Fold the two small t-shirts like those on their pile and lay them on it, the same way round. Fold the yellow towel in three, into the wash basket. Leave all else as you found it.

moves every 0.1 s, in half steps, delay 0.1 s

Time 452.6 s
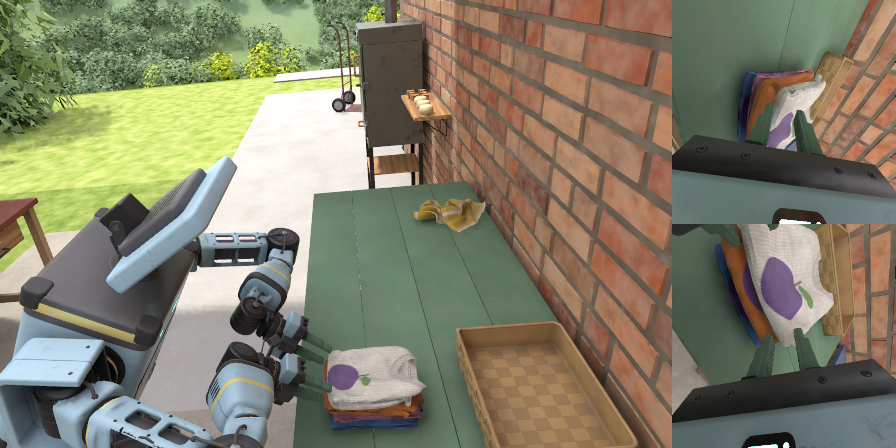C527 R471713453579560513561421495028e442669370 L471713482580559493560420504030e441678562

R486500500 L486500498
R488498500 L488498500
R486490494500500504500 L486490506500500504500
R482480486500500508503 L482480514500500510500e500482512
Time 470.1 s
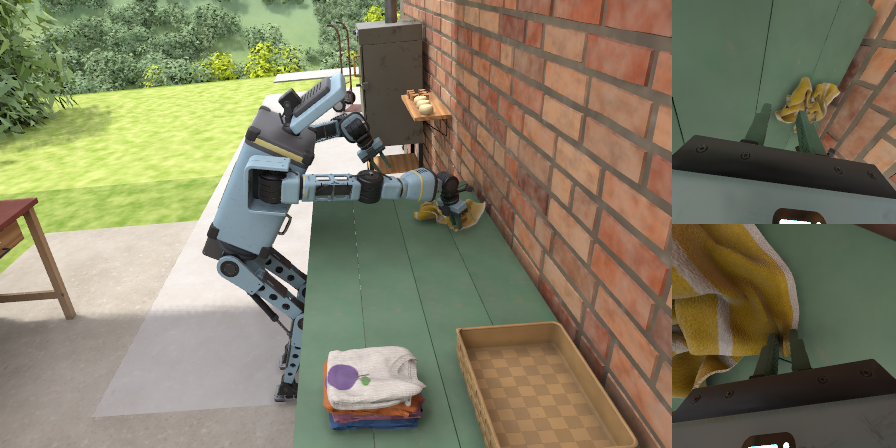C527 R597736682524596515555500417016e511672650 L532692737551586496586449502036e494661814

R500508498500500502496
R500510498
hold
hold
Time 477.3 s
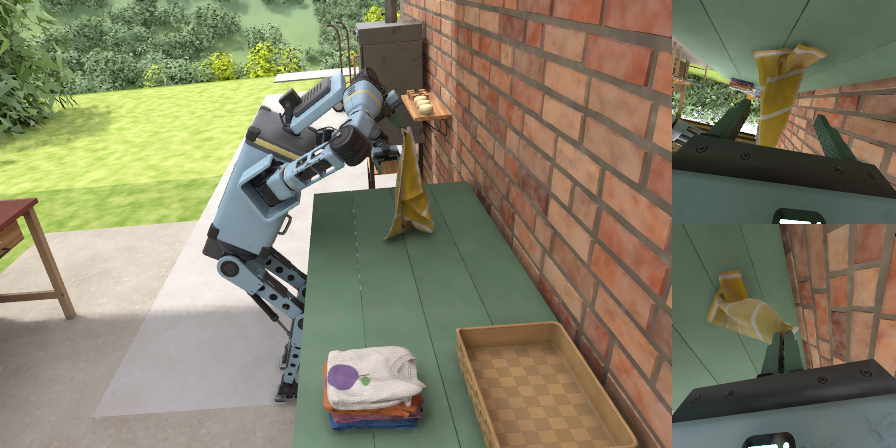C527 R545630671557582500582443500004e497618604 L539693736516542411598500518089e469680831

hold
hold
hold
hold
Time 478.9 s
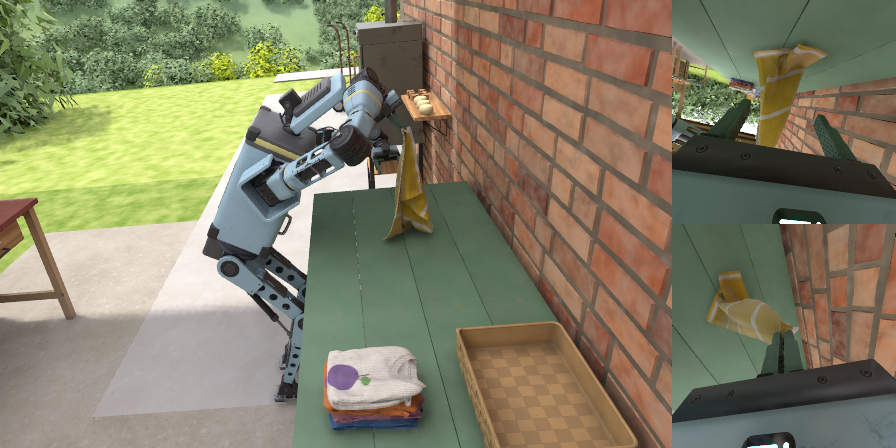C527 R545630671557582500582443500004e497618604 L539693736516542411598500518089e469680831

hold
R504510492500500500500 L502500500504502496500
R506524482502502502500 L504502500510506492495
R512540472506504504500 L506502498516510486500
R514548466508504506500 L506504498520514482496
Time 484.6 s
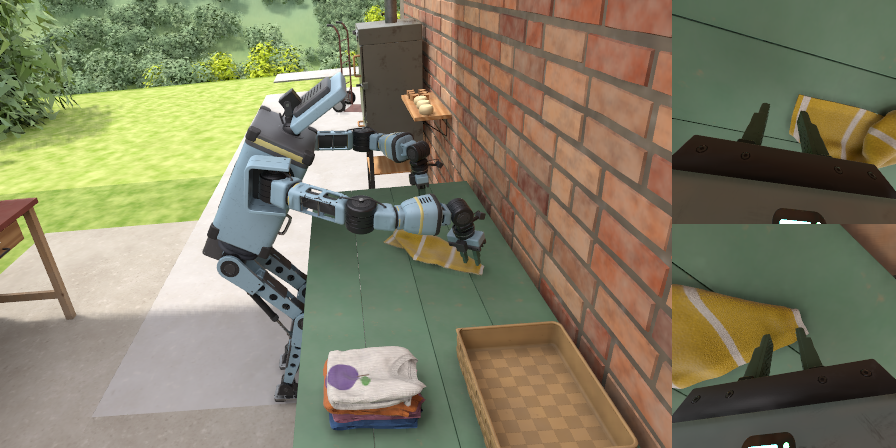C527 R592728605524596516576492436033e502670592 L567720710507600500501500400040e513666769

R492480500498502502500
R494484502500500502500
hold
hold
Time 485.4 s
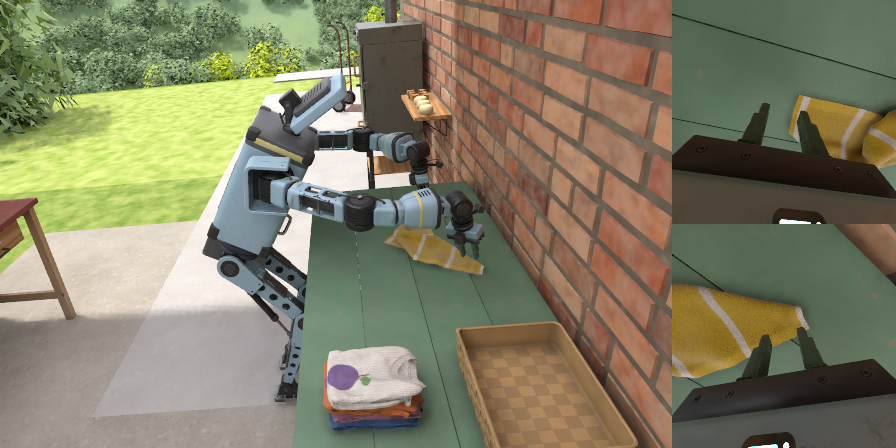C527 R589723606522596514576492436036e501667589 L567720710507600500501500400040e513666768

R448462558496502508500 L502502486
R442462564496504508500 L502504486500500502500
R440468564496504510500 L500504486
R440476564496504510500 L500504486500500502500
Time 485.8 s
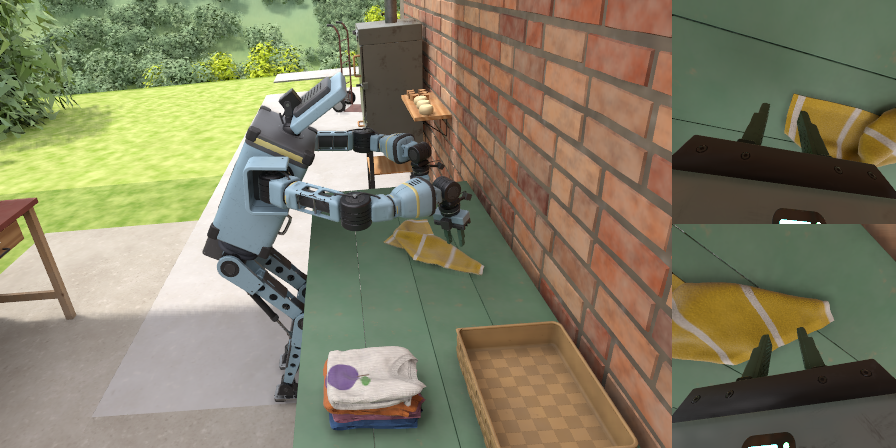C527 R579715618517598510575494434036e497663584 L567720707505600500501500400040e513666765

R438482564496504510500 L500504486500500502500
R436492564496504510500e498490498 L500504484500502502500
R436498564498504508500e498490498 L500504486500502502500
R436500562498504506500 L500506486
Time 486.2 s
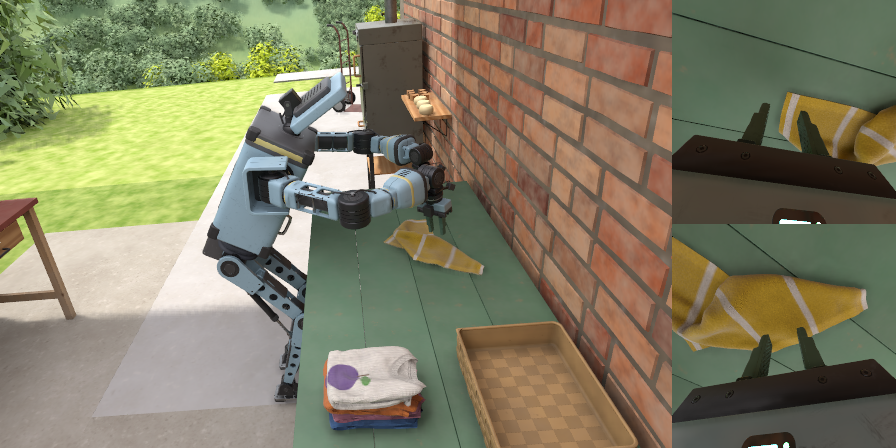C527 R565711631511599506573496432036e497661583 L567721704504600500501500400040e513666761

R436504562496502506500 L500506486500500502500
R434506564496502508500 L500506486
R434510564498504508500 L500508486500500502500
R434514564498504506500 L498510486500502502500
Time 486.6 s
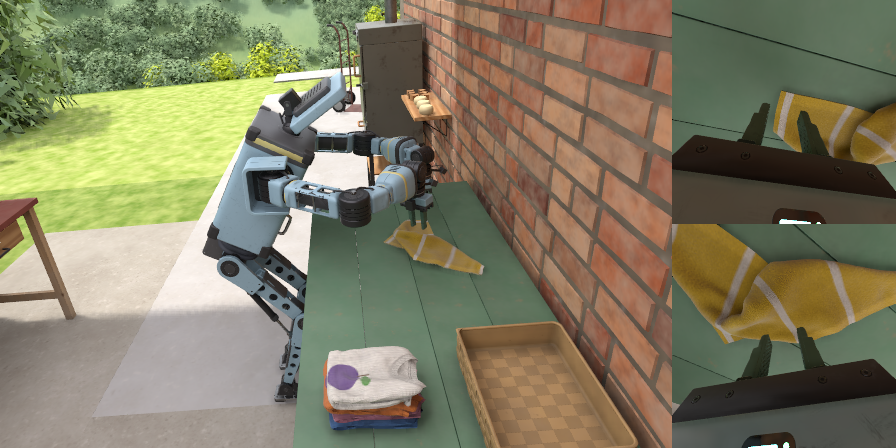C527 R551712645506600503572498431036e498660584 L567722701502600500500500400040e513667757

R434518562498504506500 L498510488
R432522562498504506500 L500510488
R434526560498502506500 L500510488500500502500
R446526548498502504500 L498510490
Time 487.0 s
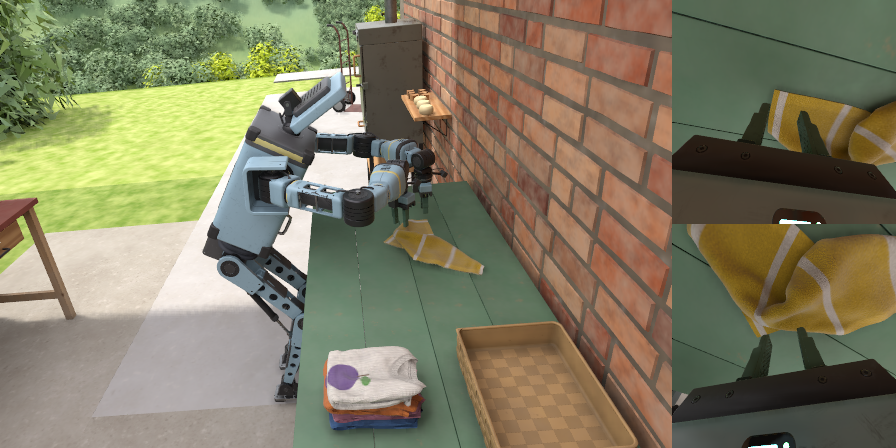C527 R536715658502600501570499428036e500663589 L567724698501600500499500400040e513668754

R460520534498502504500 L498508492
R478510518 L500504496
R494504506
hold
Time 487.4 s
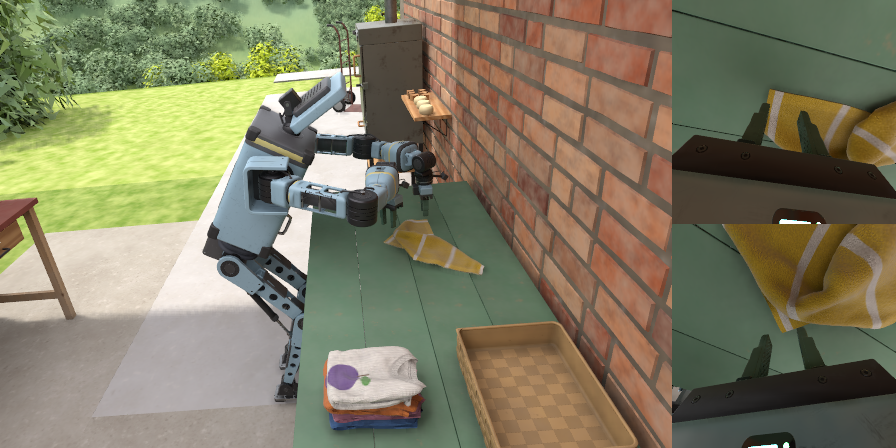C527 R527720666500600500569500427036e503665593 L567726696500600500499500400040e513668752

R500500500
Re500494498
R498502494500498500500
R496506488500496500500 L502502500
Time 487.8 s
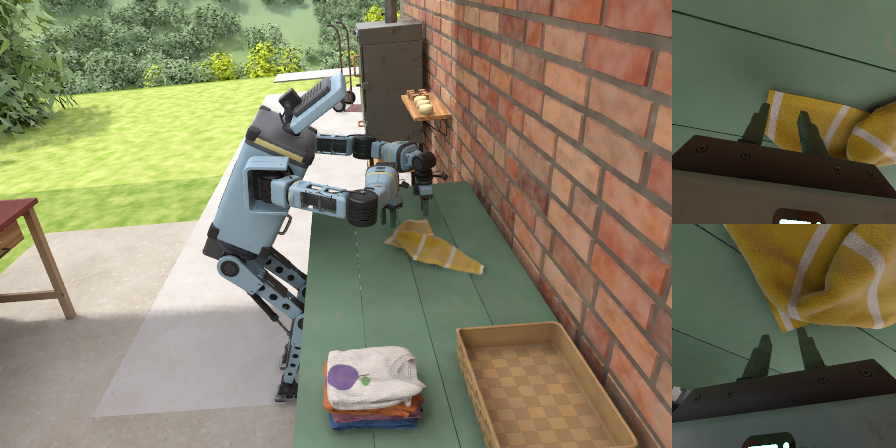C527 R527720666499600500569500427036e503665593 L567726696500600500499500400040e513668752

R494512482500494500500 L502504498
R494516478500492500500 L502508498500500502497
R494518480500490500500 L504508500
R494518482500490500500 L502508500
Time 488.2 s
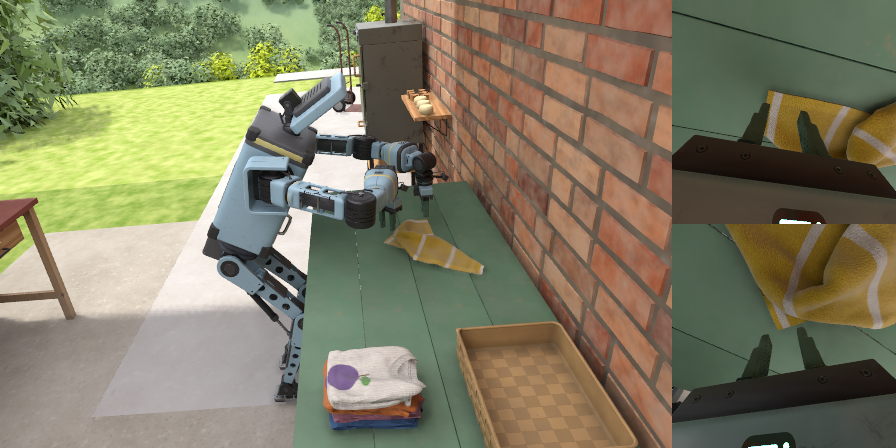C527 R526722663500600500572500430036e501666590 L567727696500600500499500400037e513669751

R496518486500490500500 L502510498
R496520488500492500500 L502510500500498500500
R498522492500492500500 L500510500
R498522496500492500500 L500512500
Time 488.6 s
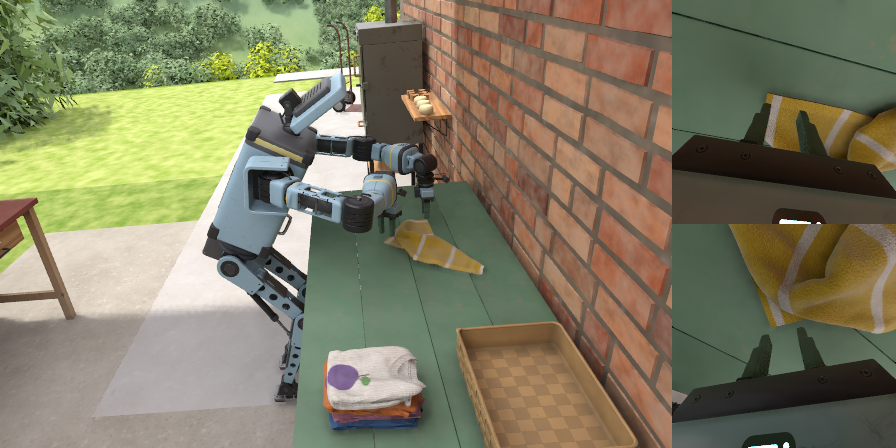C527 R525726659500600500577500436036e499667587 L568729696499600500500500400037e512670749

R500524498 L500514500
R502528500 L500516500
R502524502 L500516500
R502518502 L502514500
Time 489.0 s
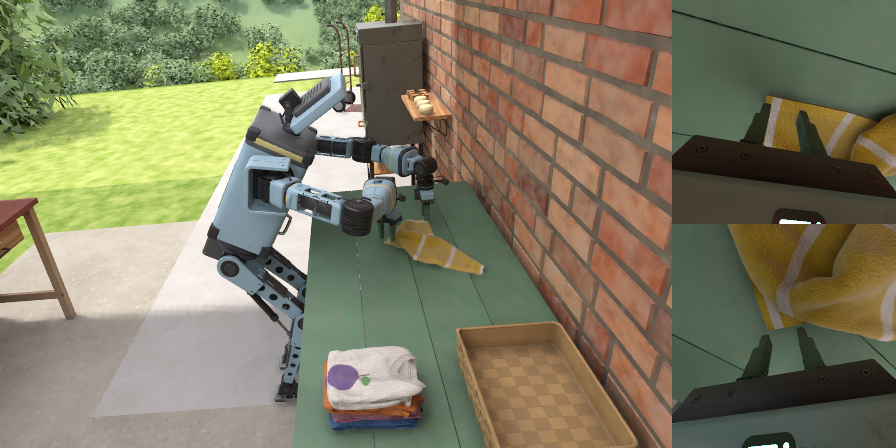C527 R525732659500600500579500438036e498670587 L568732696500600500500500400037e512671749

R510510506 L502512500
R516506510 L500512500
R518504510 L500508500
R516502508 L500506500
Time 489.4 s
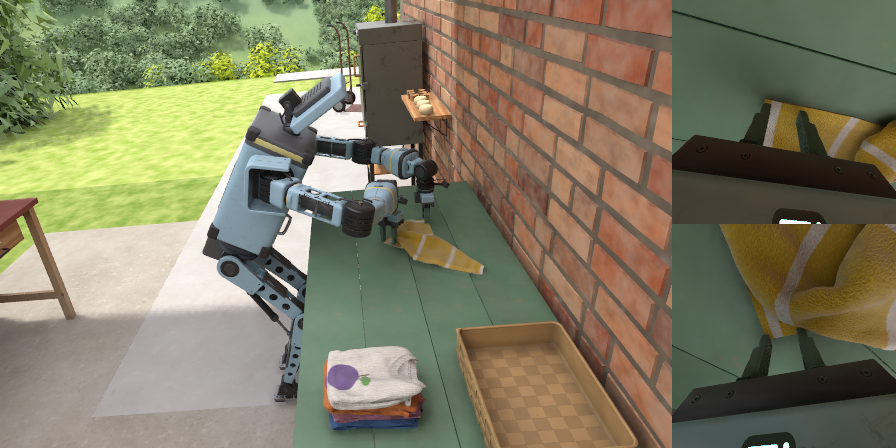C527 R527734660499600500579500438036e499672589 L568735696500600500500500400037e512673748

R510500504
hold
hold
hold
R500502500 L500502500
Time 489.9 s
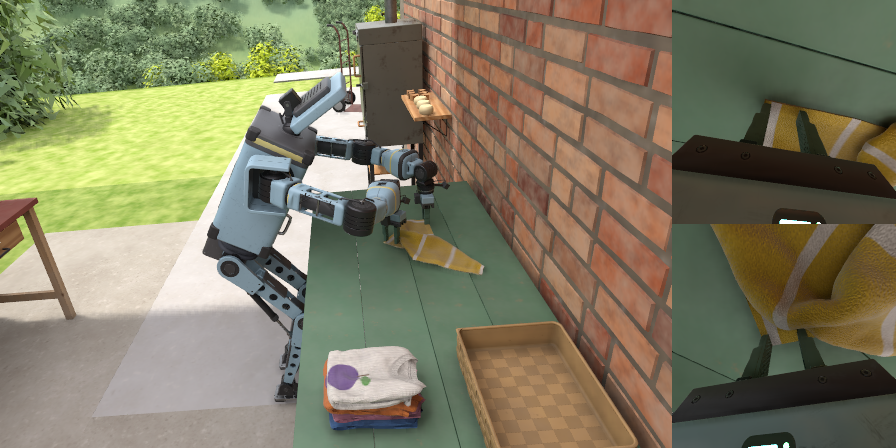C527 R529735661499600500579500438036e500672590 L568736696500600500500500400037e512673748

R500504500 L500504500
R500508500 L500508500
R500508500 L500508500
R500508500 L500508500
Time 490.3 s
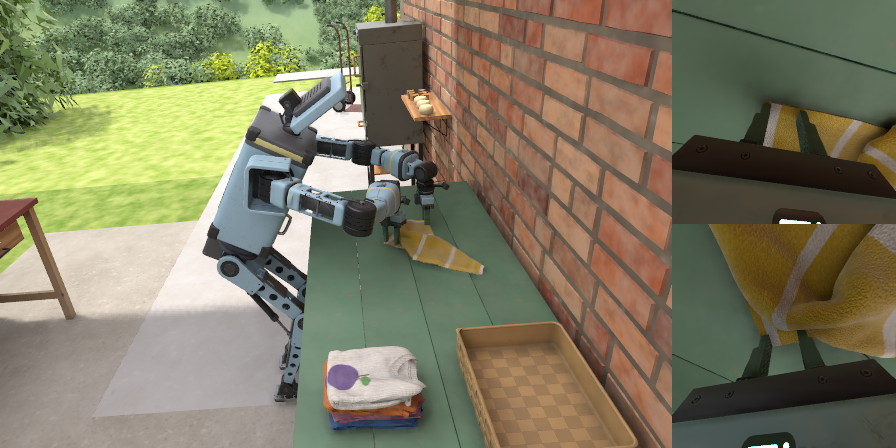C527 R529736661500600500579500438036e500672590 L568737696500600500500500400037e511674748

R500508500 L500508500500500500497
R500510500 L500508500
L500510502
hold
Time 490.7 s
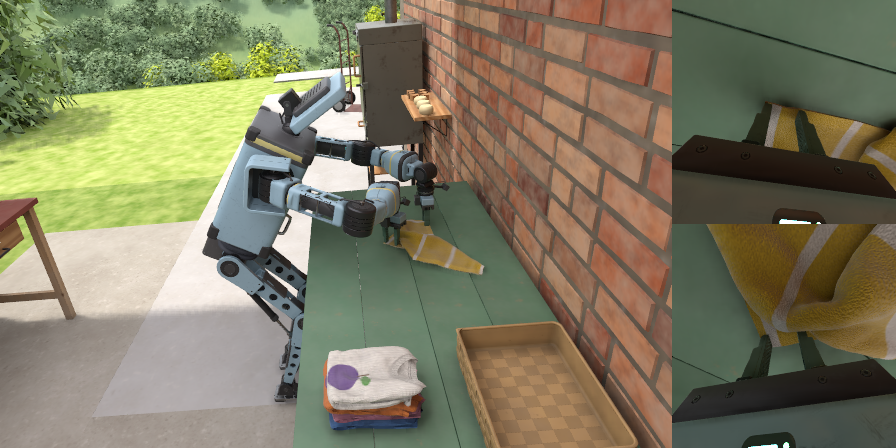C527 R529736661500600500579500438036e500673590 L568737696500600500500500400034e511674748

L500508502
R500508500500500500493 L500508500500500500496
hold
R500506498 L500508500
hold
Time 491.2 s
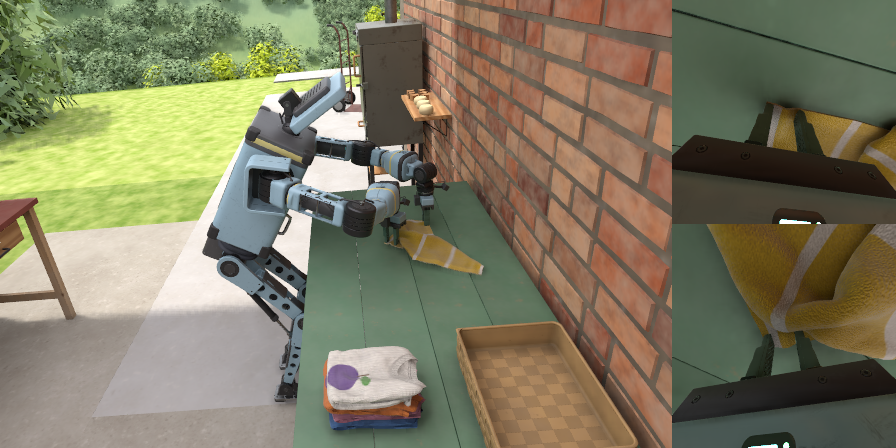C527 R529736661500600500579500438030e500673590 L568737696500600499500499400030e511674748

R500508498500500500496 L500508500500500502495
hold
L500508500
hold
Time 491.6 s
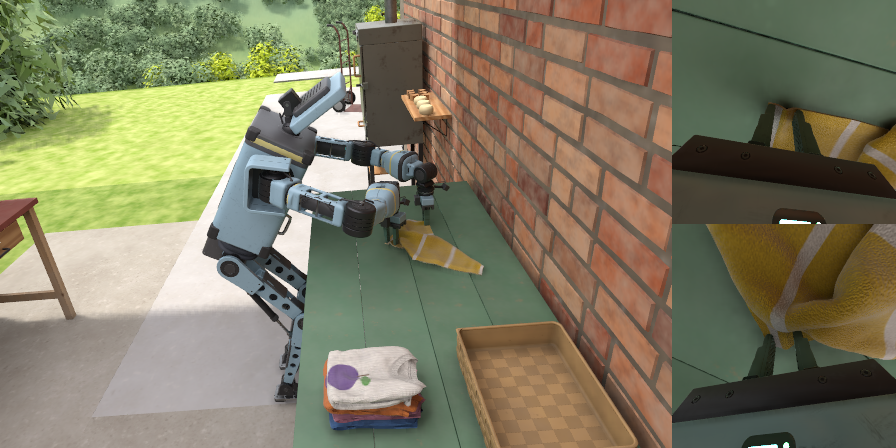C527 R529736661501600500579500438026e500673590 L568737696500600499500499400025e511674748

R500508496498500502495 L500508498502500500496
hold
hold
hold
R500508496500500502496 L500508498500500500495
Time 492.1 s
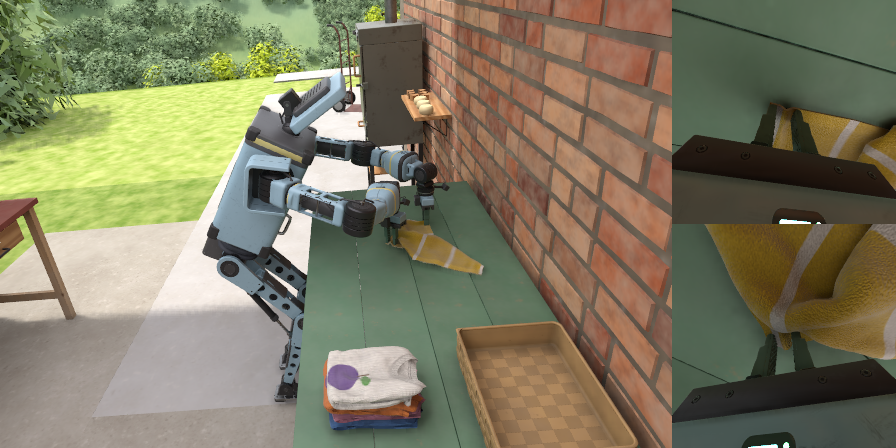C527 R529736661500600500579500439021e500673590 L568737695500600500500500400021e511674747

hold
L500508498
hold
R500508496500500500494 L500508498500500500495
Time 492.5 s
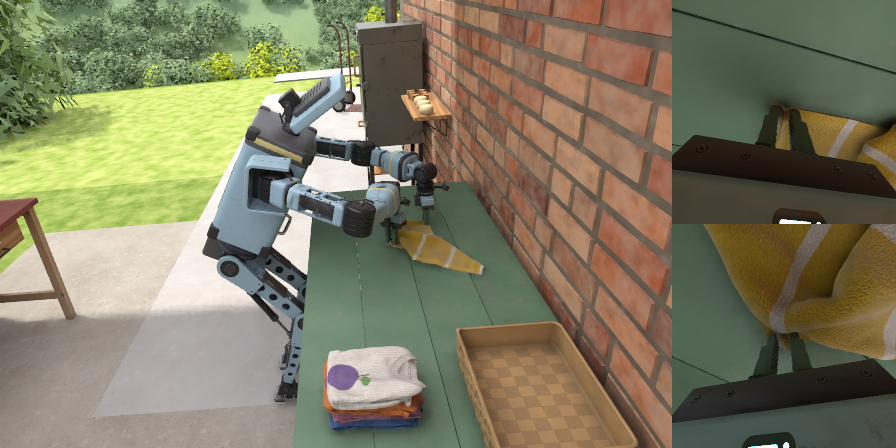C527 R529736661500600500579500439017e500673590 L568737695500600500500500400016e511674747

hold
L500508498
hold
R500510496498500502497 L500508498500500502497
R500510496498500502506
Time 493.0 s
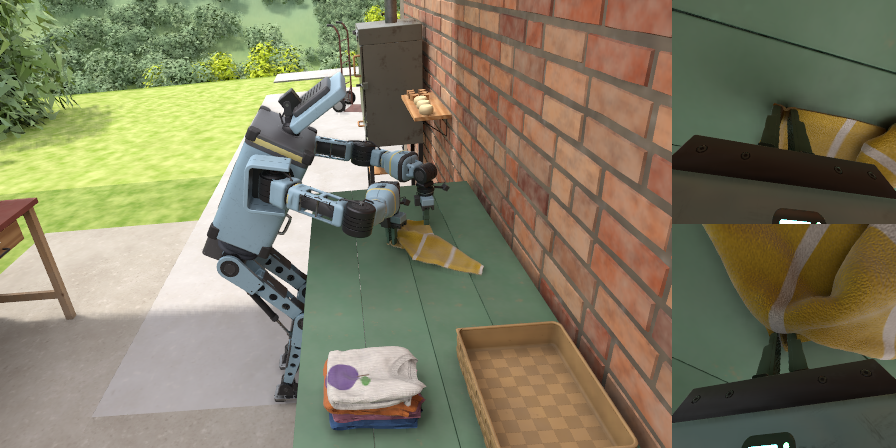C527 R529736661501600501579500439011e500673590 L568737695500600500501500400011e511674747

R498508496
L500508498
R500508496500500500497 L500508498500500500497
L500508498
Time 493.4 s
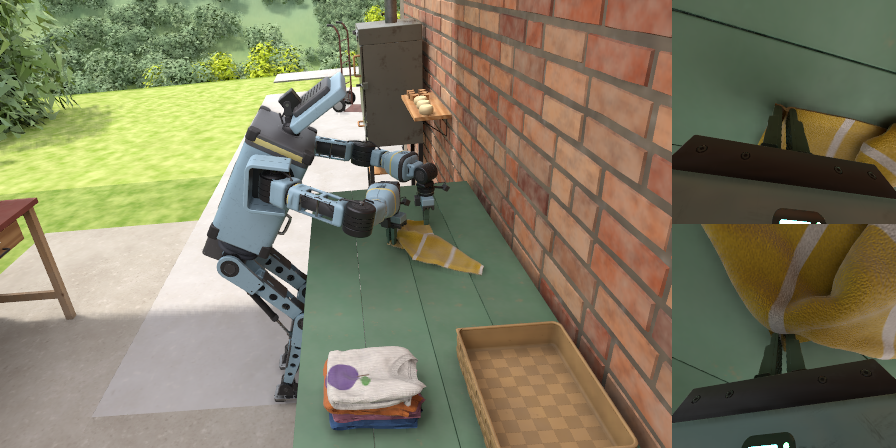C527 R529736661500600500579500439008e500673590 L568737695500600500501500400007e511674746

L500508498500500500503
R498510496498500502503
R498508496498500502495 L500508498500500500495
R500508496
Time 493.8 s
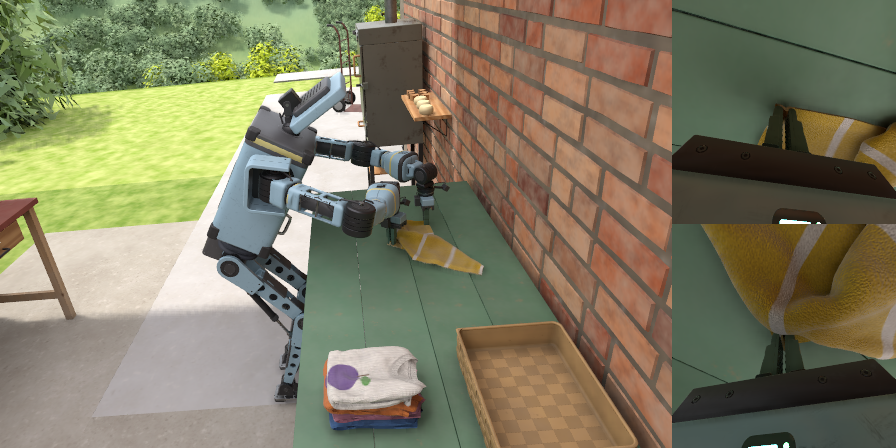C527 R529736660501600500579500439006e500673589 L568737694500600500501500400006e511674746

hold
R500510496
hold
R500508496
hold
L500510498
hold
L500508500
